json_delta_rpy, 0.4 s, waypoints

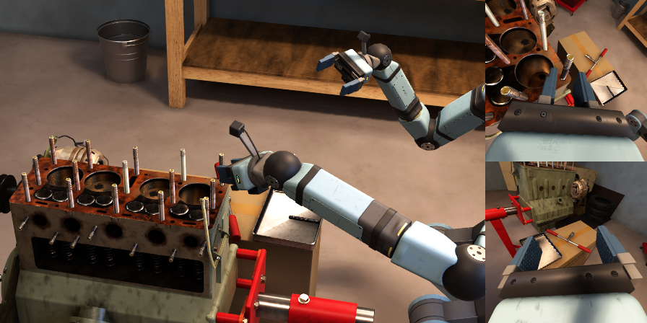R 570 -179 988, 66 75 -7, 72 -61 34, 94. L 731 423 1051, 71 -52 -47, -59 -81 0, 30. Camera 440 1823 2032, 16 -82 -56, -98 -20 2

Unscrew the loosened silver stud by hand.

{"right": {"position": {"x": 0.4, "y": 0.0, "z": -0.4}}, "left": {"position": {"x": 13.6, "y": -9.3, "z": 0.0}, "rotation": {"roll": 0.0, "pitch": 0.0, "yaw": 0.1}}}
